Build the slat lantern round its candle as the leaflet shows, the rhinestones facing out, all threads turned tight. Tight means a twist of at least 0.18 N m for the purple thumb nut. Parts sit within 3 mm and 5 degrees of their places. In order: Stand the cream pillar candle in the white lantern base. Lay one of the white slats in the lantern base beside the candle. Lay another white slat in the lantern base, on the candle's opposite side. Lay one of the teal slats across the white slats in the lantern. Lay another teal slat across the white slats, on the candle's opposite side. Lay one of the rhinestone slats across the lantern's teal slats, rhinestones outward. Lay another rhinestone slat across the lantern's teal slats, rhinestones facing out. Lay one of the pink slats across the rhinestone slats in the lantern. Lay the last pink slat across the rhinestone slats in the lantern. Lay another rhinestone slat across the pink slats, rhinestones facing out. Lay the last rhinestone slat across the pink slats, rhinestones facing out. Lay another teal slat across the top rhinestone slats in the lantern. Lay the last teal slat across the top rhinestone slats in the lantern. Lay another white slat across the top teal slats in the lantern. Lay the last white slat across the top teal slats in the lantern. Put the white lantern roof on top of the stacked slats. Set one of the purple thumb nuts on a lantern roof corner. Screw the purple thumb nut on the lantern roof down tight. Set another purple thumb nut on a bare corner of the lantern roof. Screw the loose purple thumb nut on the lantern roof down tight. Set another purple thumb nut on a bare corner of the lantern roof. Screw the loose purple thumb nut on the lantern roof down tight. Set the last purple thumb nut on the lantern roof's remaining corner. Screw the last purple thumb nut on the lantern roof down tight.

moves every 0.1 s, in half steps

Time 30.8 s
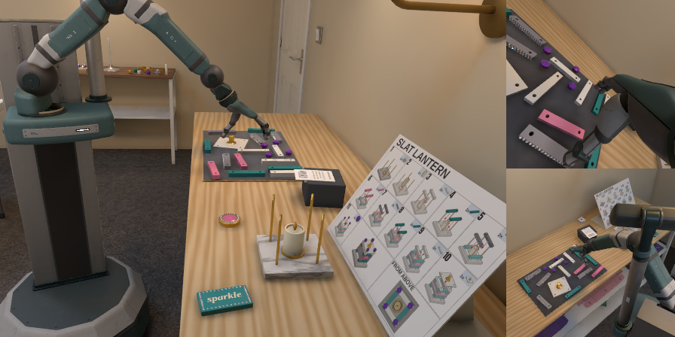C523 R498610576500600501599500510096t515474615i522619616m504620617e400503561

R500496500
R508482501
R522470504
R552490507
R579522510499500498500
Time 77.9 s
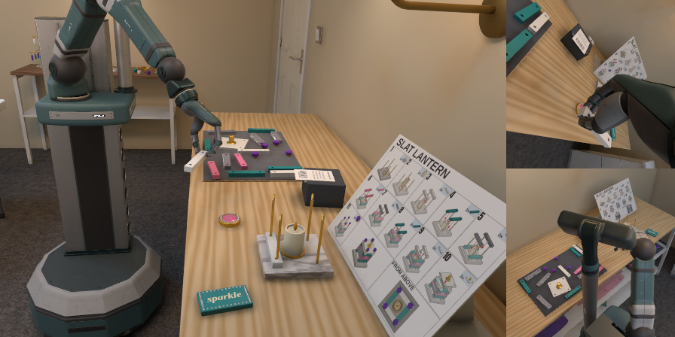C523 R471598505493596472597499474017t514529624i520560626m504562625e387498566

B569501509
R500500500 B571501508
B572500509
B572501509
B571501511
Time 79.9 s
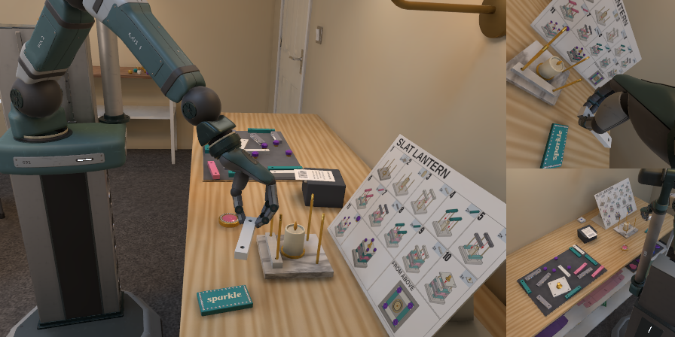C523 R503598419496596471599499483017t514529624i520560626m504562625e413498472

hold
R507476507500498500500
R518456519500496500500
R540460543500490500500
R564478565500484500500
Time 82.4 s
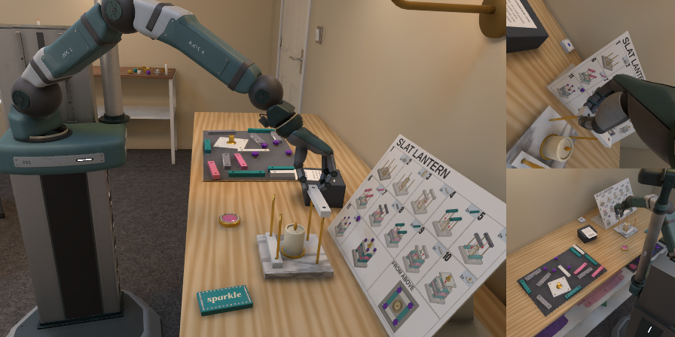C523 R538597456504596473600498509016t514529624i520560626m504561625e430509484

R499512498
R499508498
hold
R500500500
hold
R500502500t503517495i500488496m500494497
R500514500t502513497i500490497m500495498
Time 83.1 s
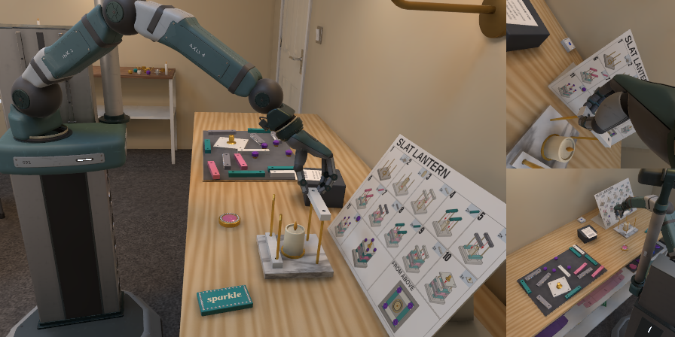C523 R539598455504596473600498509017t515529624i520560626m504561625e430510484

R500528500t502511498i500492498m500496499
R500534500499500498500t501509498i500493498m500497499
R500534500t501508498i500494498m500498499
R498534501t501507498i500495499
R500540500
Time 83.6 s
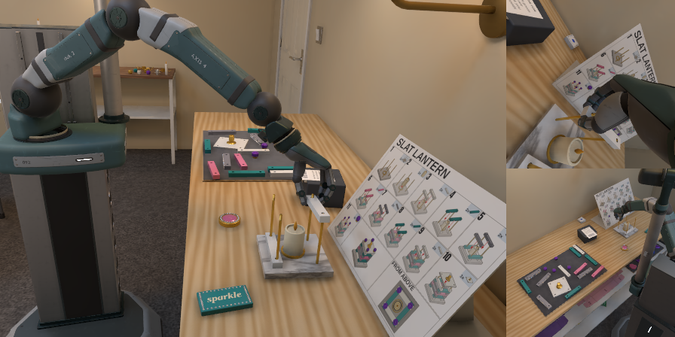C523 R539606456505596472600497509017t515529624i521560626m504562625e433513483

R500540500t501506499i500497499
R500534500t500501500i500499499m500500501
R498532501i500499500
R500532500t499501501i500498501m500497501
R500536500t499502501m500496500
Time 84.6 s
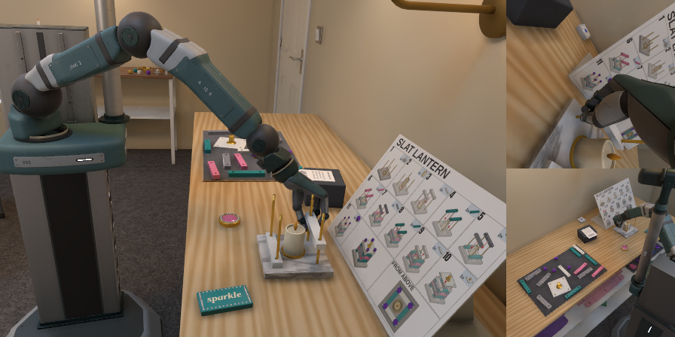C523 R539623455505596472600497509000t515538625i521551626m504553626e438521482

R500500500
Rt500501499m500500499
Ri500500501m500499500
Rt500499501i500502501m500500501
Rt500497501i500504501m500502501
Rt500495500i500505500m500505500
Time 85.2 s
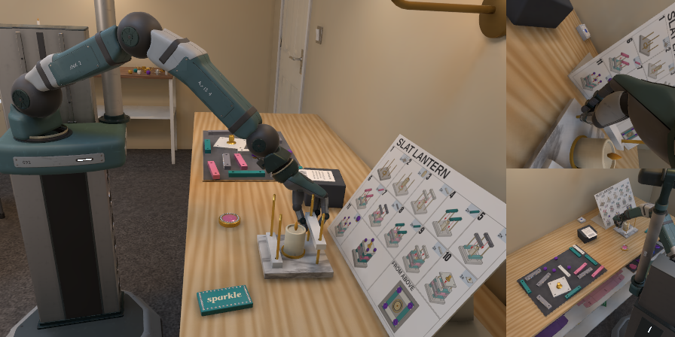C523 R539623455505596472600497509001t515537625i521552626m504554626e438521482

Rt500486499i500516500m500513499
Rt500486499i500514499m500513499
Rt500489500i500515500m500513500
Rt500495500i500508500
hold
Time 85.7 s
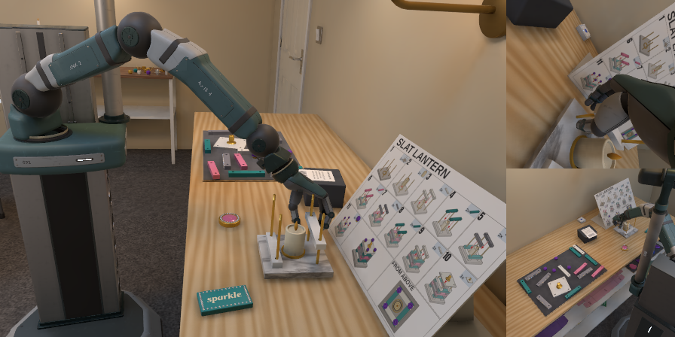C523 R539623455505596472600497509034t515522624i521571626m504571625e438521482

Rm500501500
hold
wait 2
R497516500
R497530500
R500524500
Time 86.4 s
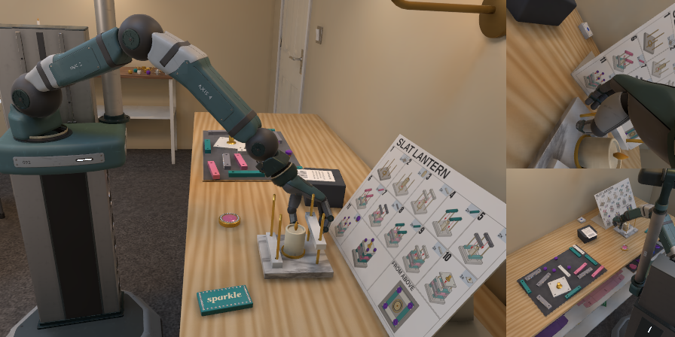C523 R538627455505596472600497509035t515521624i521572626m504572625e439523481

hold
hold
hold
hold
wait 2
R500482500
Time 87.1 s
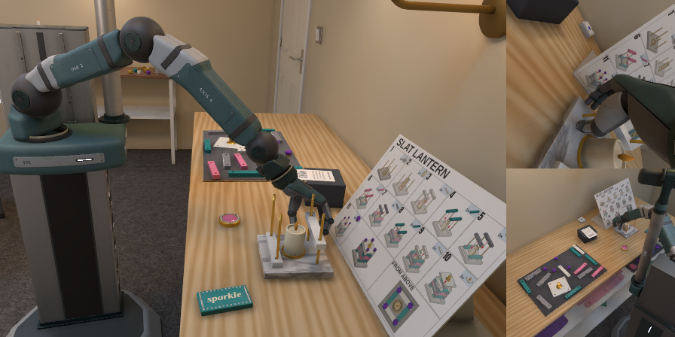C523 R539628455505596472600497509035t515521624i521572626m504572625e439524481

R500464500
R497454500
R499454498
R500456500
R500462500
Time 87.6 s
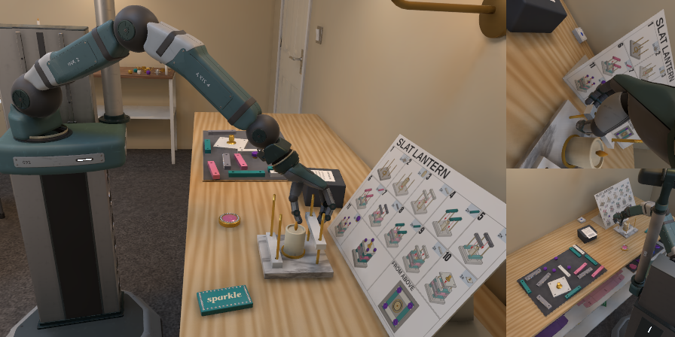C523 R539617455505596472600497509035t515521624i521572626m504572625e436518482

R500476500
hold
hold
hold
Rt500505500i500494500m500495500
hold
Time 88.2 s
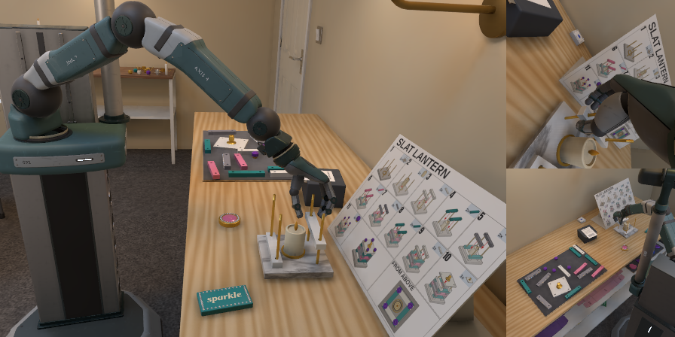C523 R539614455505596472600497509033t515522624i521571626m504571625e435516482

Rt500505500i500494500m500495500
Rt500504500i500493500m500495500
Rt500504500i500494500m500495500
Rt500504500i500493500m500495500
Rt500504500i500493500m500495500
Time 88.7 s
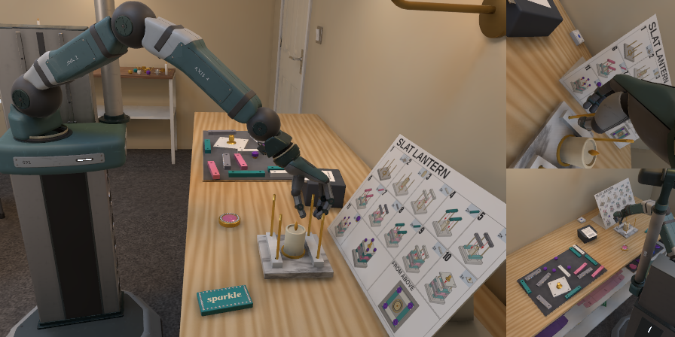C523 R539614455505596472600497509018t515529624i521561626m504563625e435516482

Rt500504500i500493500m500495500
Rt500504500i500493499m500494500
Rt500504500i500494499m500494500
Rt500504500m500494500
Rt500505500m500494500
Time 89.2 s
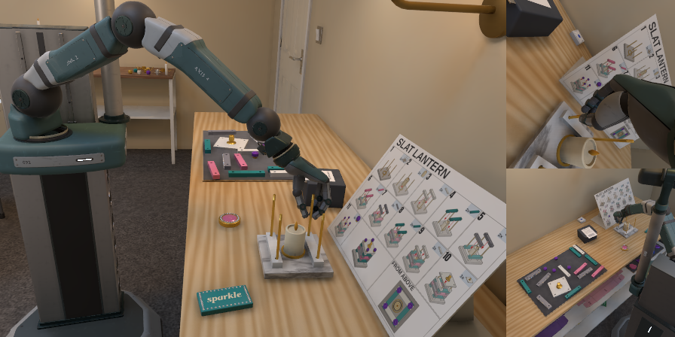C523 R539614455505596472600497509002t516535624i521551625m504554626e435516482

Rt499505500m500498499
Rt499505500m500500499
Rt500501500m500498499
Rt500504498i500497499m500495499
hold
Rt500503499i500498499m500497499
Rt500501500i500501500m500500499
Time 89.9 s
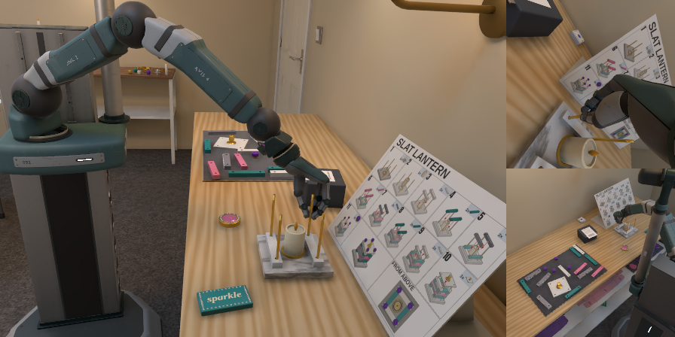C523 R539614455505596472600497509000t515538624i521550625m504552626e435516482

Rt500499501i500502501m500503500
Rt500497500i500504500m500505500
Rt500495500i500506500m500506500
Rt500485500i500517501m500516500
Rt500486499i500517500m500516499
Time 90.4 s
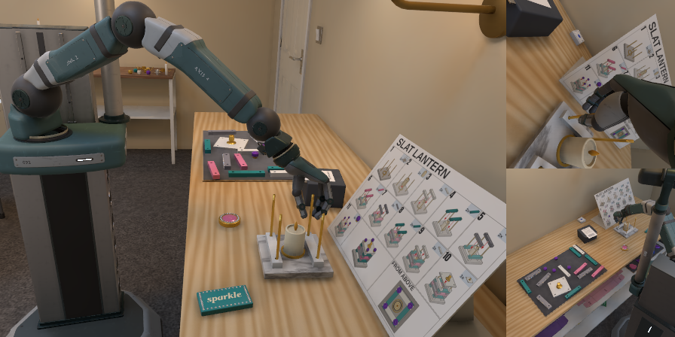C523 R539614455505596472600497509019t516529625i521562626m503564626e435516482

Rt500490500i500514500
Rm501505500
hold
hold
Rm500499500
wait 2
R497486520500498500500
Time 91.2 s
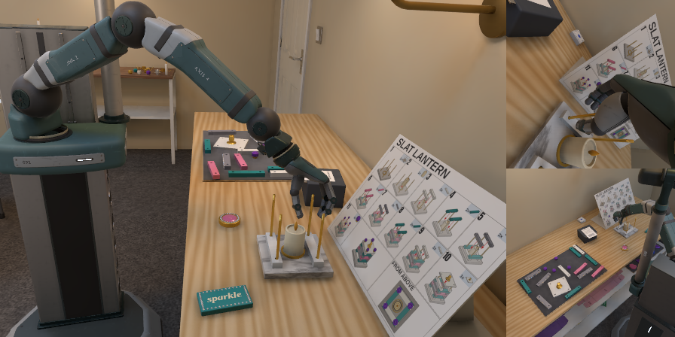C523 R539614455505596472600497509035t515522625i521572626m504572626e435516482

R491468536500496500500
R475450537500496500500
R458440527
R447434511
R440436499
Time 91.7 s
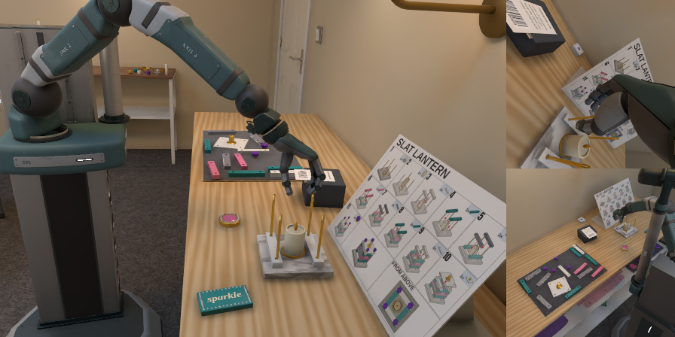C523 R531601463506596473599497512035t515522625i521572626m504572626e426504487

R441444493501504502500
R450454492501504502500
R471474494
hold
hold
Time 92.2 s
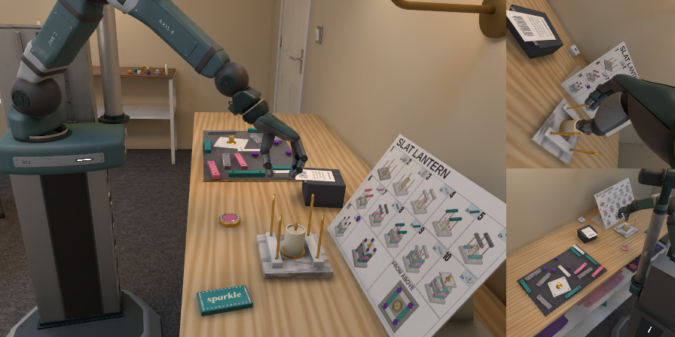C523 R520591461505596473600497509035t515522625i521572626m504572626e416495488

hold
B499500499
B492500493
B479500480
R498498501 B464501466
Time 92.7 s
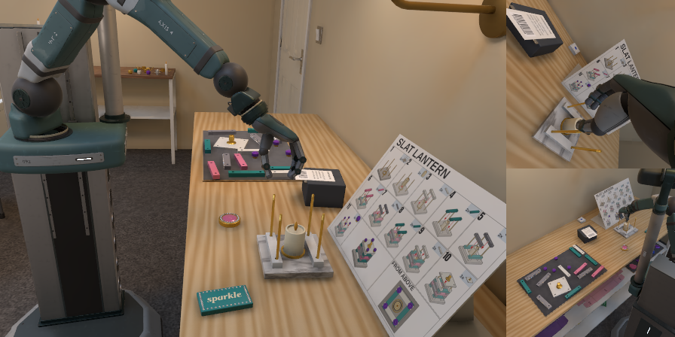C523 R518591461504596473600498507035t515522625i521572626m504572626e414495490

R497496502 B452502455
R497498500 B444503450
B442503448
B445502451
B452502458
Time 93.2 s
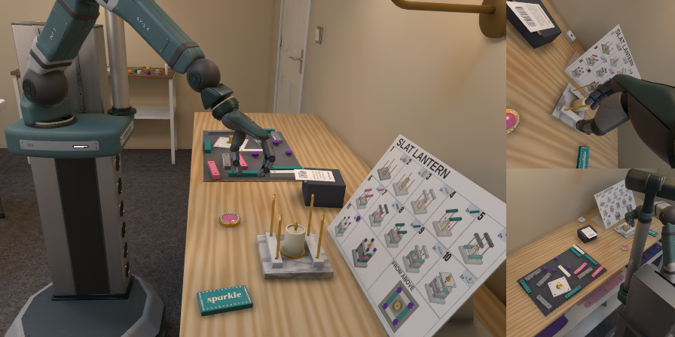C523 R500591462499596472599497489035t515522625i521572626m504572626e404495509

B463501467
B478501479
B491500492
R502502499 B493500501
B485500504
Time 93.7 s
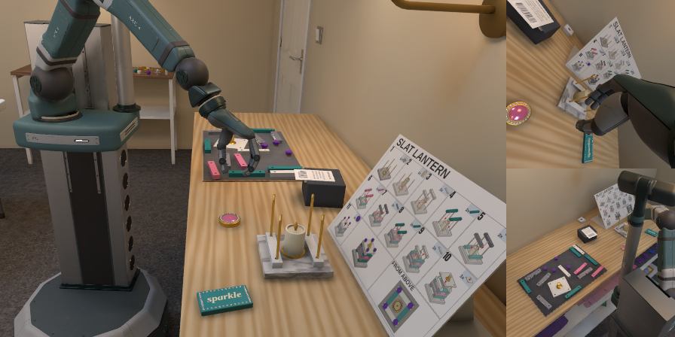C523 R494591463498596473598497482035t515522625i521572626m504572626e401495518

R501498504 B474500505
B464500507
B456500509
B448500510
B442500511
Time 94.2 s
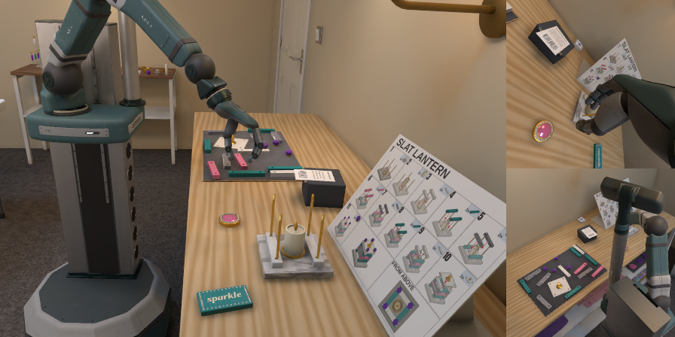C523 R496591487498596472599497484035t515522625i521572626m504572626e402495539

B437500511
B434499512
B432499513
B432499512
B432499510
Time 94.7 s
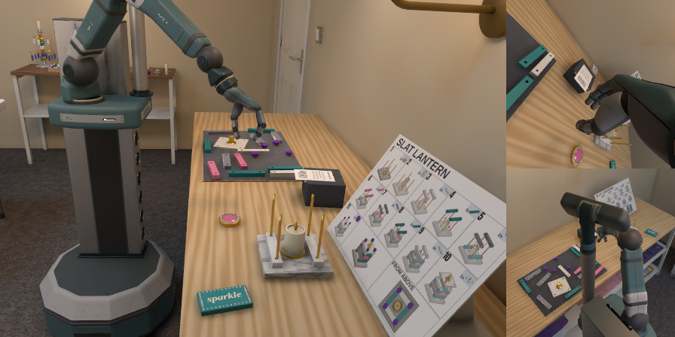C523 R499591530499596472599497489035t515522625i521572626m504572626e402495577

B435499510
B440500510
B445500509
B452500509
B460500508
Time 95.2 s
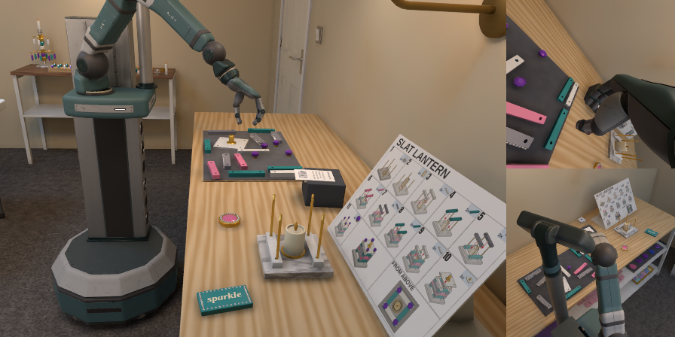C523 R499591567500596472600497492035t515522625i521572626m504572626e401495610

B469500506
B479500504
B489500502
hold
hold
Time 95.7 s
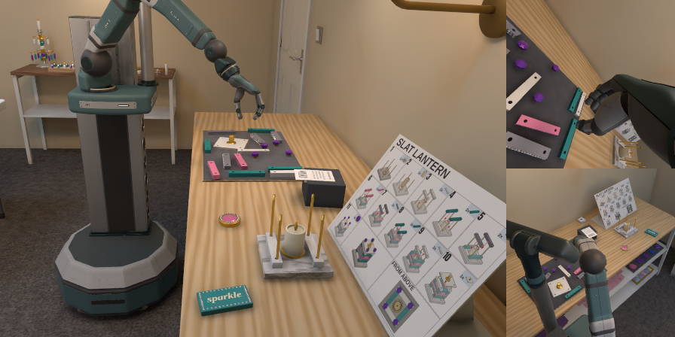C523 R499591579501596472600497494035t515522625i521572626m504572626e400495621

hold
hold
hold
R509486496t500489500i500511500m500511500 B500500500
R520478490497496500500t500477500i500523500m500519501
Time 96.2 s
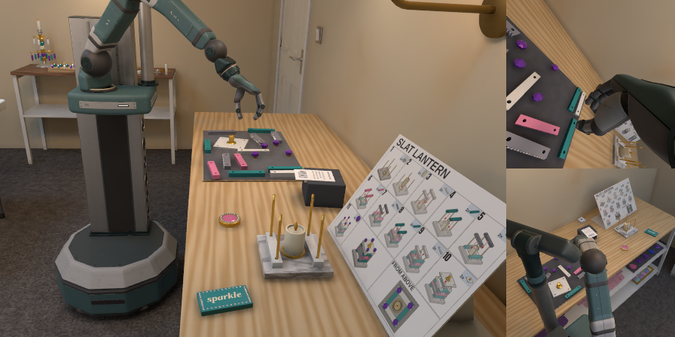C523 R500590578501596472600497494039t515520625i521574626m504574626e400495621

R542506483493492500500t500471499i500529500m500528501
R565546474490490500500t500467493i500534491m500537492
R579574466490490500500t500473490i499522491m500526491
R582584466490488500500i500514492m500515493
R576582468489488498500t498492495i500508495m500507496
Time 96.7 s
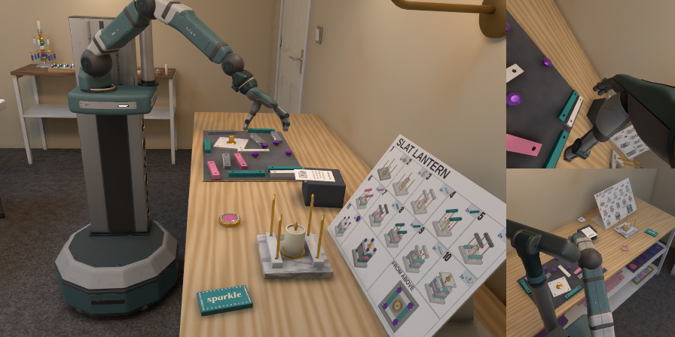C523 R517602571503594465600498503096t515477617i521615618m504616619e415511615

R571576472489490498500t500497498
R561566476490492497500i500502499
R552558480492492499500
R535550487493494497500
R520544493
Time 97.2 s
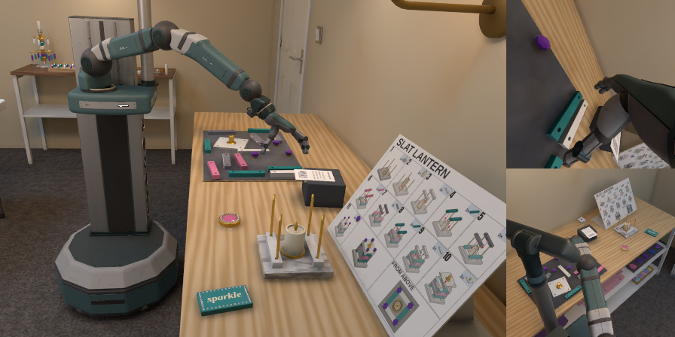C523 R532619564506591458599498511096t515475615i521619616m504620617e426534610

R508524497
R502508499
hold
hold
R502520499
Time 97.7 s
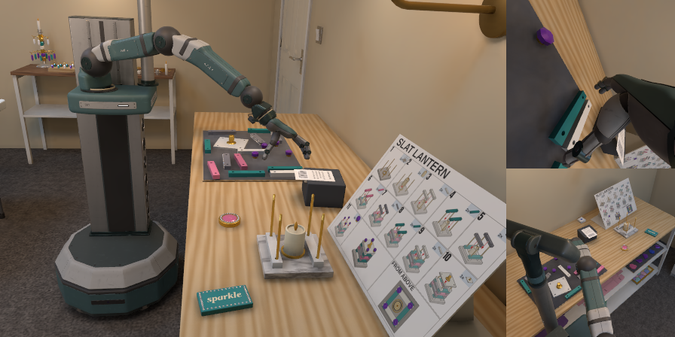C523 R533623564507590458599498511096t515475615i521619616m504620617e427537610

R502542499
R502546499498498501500
R500534500
R498518501500500500500
hold
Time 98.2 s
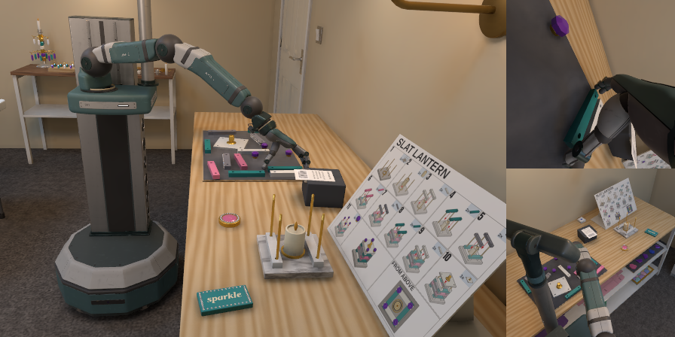C523 R533632563507590457599498512096t515475615i521619616m504620617e429543609

hold
hold
Rt500502502i500495504m500495504
R500498500t500505503
Ri500493504
Ri500492504m500494503
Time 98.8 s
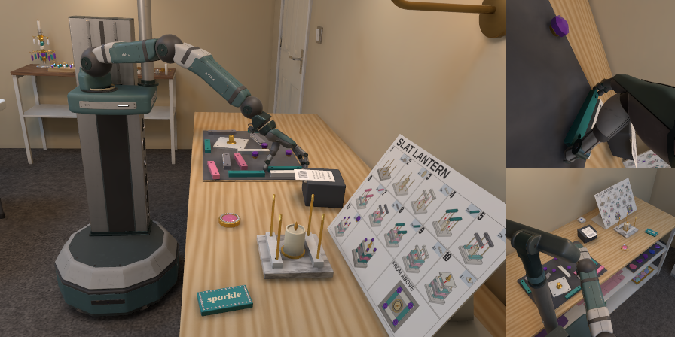C523 R533632564507590457599498511096t515478618i521614620m504615621e429543609

Rt500500501i500497501m500494503
Rt500497498m500495503
Rm500498501
Rt500505501i500497501m500501499
Rt500510504i500494502m500500499
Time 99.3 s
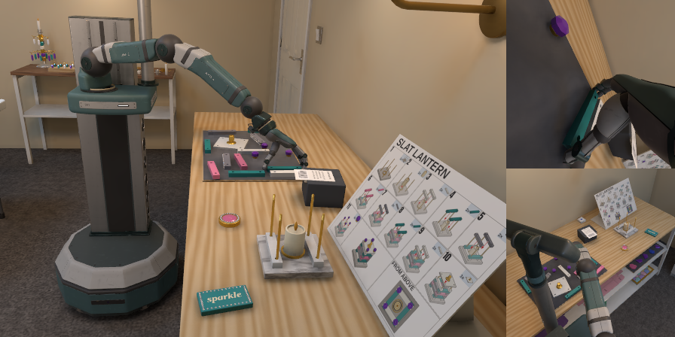C523 R533632564507590457599498511096t515478617i521612621m504611623e429543609

Rt500509504
Rt500505502m500498500
Ri500494503m500497501
hold
R498496501
R495474503
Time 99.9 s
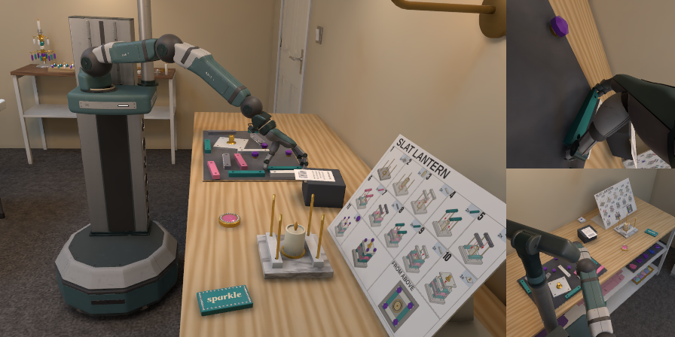C523 R533631564507590457599498511096t515480618i521612621m504611623e429543609

R485448506
R463428517
R438422527
R420420535
R411420537
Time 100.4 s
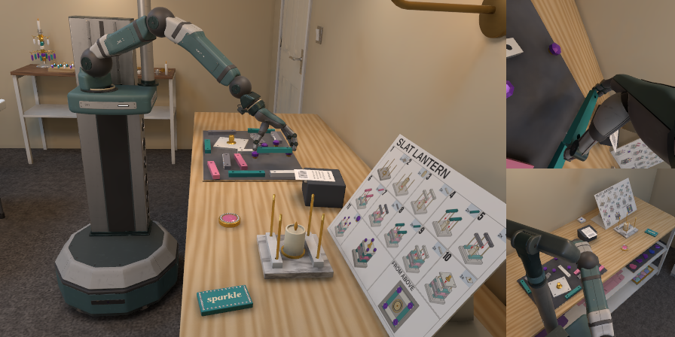C523 R521614569507590457599497512096t516480618i522612621m504611623e420518613

R411424537
R417430535
R428440529
R439450524
R463470514
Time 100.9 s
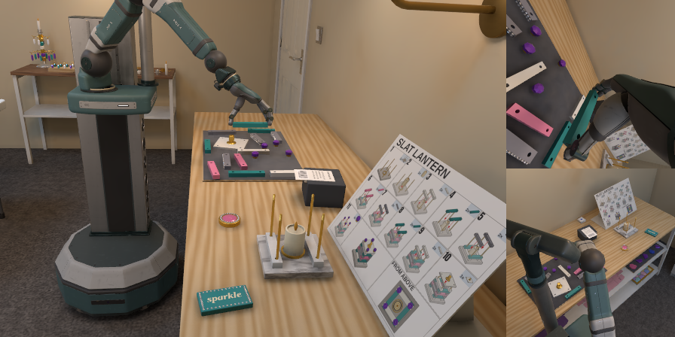C523 R502597577508590457599497512096t516480618i522612621m504611623e402496621

hold
hold
hold
hold
B504500500
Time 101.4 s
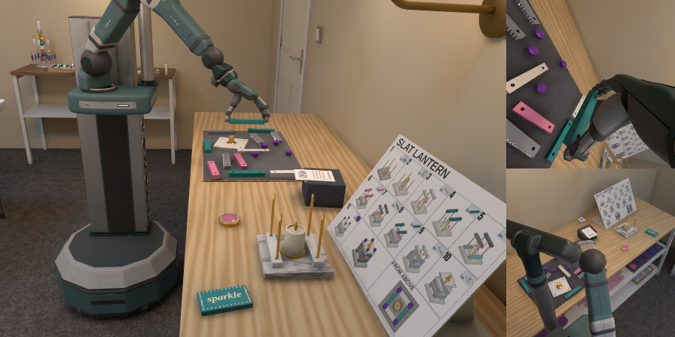C523 R499595578507590458599498512096t516480618i522612621m504611623e401495621

B512500501
B520500501
B528500502
B536500502
B543500503
